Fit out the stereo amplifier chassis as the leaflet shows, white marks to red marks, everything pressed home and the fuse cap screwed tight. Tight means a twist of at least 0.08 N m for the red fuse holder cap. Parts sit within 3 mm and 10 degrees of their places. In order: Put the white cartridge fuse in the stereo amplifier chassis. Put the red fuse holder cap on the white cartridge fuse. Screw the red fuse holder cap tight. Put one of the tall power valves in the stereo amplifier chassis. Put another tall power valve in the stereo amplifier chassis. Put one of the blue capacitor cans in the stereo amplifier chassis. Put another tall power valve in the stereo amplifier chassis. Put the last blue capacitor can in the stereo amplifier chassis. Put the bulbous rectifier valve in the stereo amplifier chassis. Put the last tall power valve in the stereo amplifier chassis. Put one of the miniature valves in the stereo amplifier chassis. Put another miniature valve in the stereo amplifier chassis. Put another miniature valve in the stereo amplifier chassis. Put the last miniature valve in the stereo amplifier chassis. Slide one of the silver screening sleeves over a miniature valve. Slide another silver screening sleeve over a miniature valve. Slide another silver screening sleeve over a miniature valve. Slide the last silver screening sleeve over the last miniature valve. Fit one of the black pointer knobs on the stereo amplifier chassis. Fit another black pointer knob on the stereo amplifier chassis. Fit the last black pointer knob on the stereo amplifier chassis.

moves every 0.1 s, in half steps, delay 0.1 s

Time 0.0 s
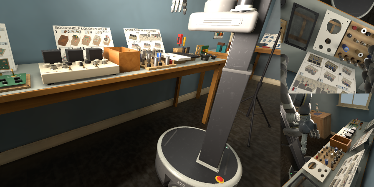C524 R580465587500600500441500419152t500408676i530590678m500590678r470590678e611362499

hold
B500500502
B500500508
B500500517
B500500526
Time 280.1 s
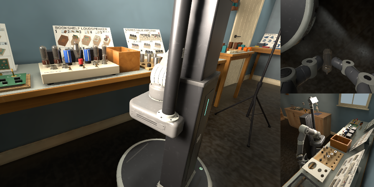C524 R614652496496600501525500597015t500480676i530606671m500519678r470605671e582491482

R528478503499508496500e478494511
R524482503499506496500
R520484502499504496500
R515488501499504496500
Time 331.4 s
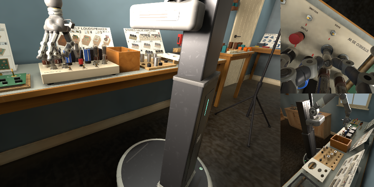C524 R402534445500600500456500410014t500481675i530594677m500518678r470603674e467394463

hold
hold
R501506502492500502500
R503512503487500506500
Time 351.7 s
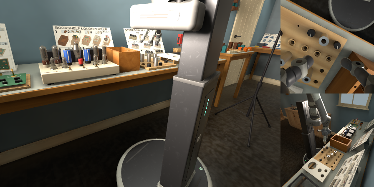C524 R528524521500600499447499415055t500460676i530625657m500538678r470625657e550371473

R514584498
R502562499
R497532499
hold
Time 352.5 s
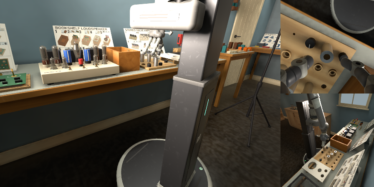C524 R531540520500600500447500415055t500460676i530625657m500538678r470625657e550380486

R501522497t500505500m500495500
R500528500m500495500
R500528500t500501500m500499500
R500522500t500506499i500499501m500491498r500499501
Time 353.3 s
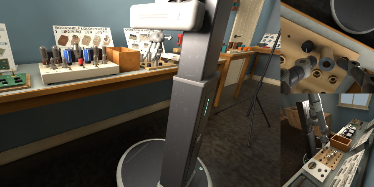C524 R531548520500600500447500415037t500467675i530620661m500528677r470622660e547385493

Ri500505496r500503497
Rt500504500i500503497m500496500r500502498
Rt500506500m500495500r500502498
hold
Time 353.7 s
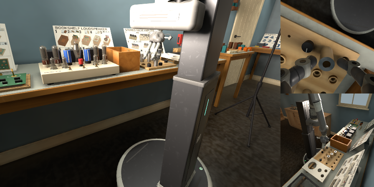C524 R531547520500600500447500415038t500467676i530623658m500529678r470622659e547385493

Rt500506500m500495500
Rt500506500m500495500
Rt500501500m500495500
Rt500512496i500502498m500483494r500501499
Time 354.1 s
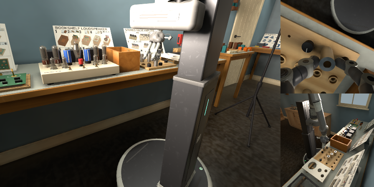C524 R531547520500600500447500415029t500473676i530621660m500525678r470622660e547385493

Rt500523490i500498501m500466483r500498502
Rt500533484i500495504m500454473r500494505
Ri500493505m500455474r500492506
Rt500532485i500495504m500454474r500491506
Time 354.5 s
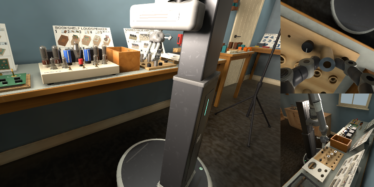C524 R531547520500600500447500415024t500475675i530615665m500522677r470618663e547385493

Ri500496503r500494504
Rr500498501
hold
hold
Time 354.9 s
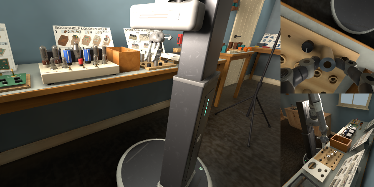C524 R531547520500600500447500415024t500475675i530609670m500523677r470604672e547385493

R500496500
R500488500i500499501r500504497
R500470500
R499450498
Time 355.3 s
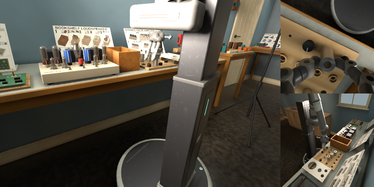C524 R531546520500600500447500415024t500475675i530608670m500523677r470603674e548384492

R501424497
R500404500
R500394500
R495394497
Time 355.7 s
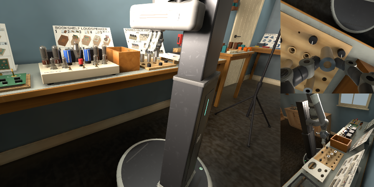C524 R531527520500600500447500415024t500475675i530608670m500522677r470601674e552374478

R469408489
R441430479
R415462471
R400486465
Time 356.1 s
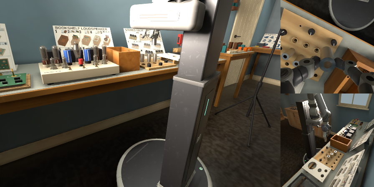C524 R523509517500600501447501415024t500475675i530608670m500522677r470601674e547364459

R397498462
R398498457e474498504
R397498455
R397498455
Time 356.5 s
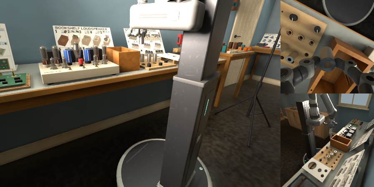C524 R500508508501600500447500415024t500475675i530608670m500522677r470601674e539363458

R399498455
R401498454
R402500451
R402500450
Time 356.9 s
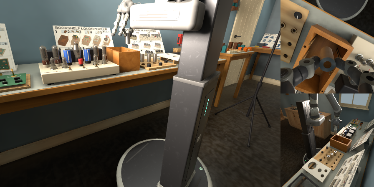C524 R478508497501600500447500415024t500475675i530608670m500522677r470601674e531363460

R401498448
R403498445501498502500
R404498445
R406498444
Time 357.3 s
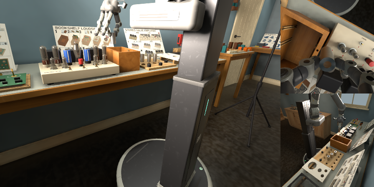C524 R457508485501600500447501415024t500475675i530608670m500522677r470601674e522366463

R408498443
R408498441
R409498439
R408498437
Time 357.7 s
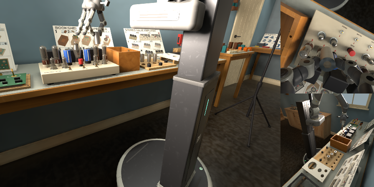C524 R436507472501600500447501415024t500475675i530608670m500522677r470601674e509369466

R410498436e440528509
R412498436
R413496433
R415500433
